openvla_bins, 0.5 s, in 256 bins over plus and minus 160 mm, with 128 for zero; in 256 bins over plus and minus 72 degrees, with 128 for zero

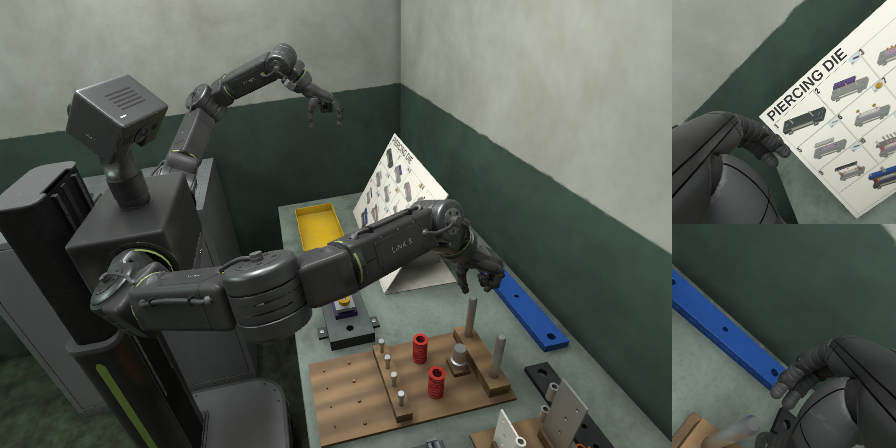R 266 118 725, 9 84 54, 98 -17 11, 27, tips 12 20 104, 20 59 105, 5 59 105, -8 34 56, -18 33 50. L -30 -291 1097, 9 84 54, -98 17 -11, 65, tips 13 0 104, 20 -78 105, 5 -78 105, -8 -34 56, -18 -33 50. Base. Camera 680, -9 -84 -54

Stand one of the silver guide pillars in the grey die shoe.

131 150 144 129 129 127 77 128 130 128 128 127 128 128 125 129 128 128 128 128 128 128 128 128 128 128 128 128 206 128 128 128 128 128 128 128 128 128 128 128 128 128 128 128 128 128 128
